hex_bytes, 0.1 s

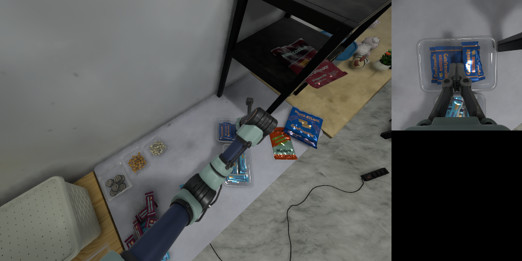R 210 571 293, 3 91 42, 100 0 -7, 0. Base. Camera 698, 0 91 42, 100 0 0

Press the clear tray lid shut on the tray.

7E68008938247FF7F3FF9800800800
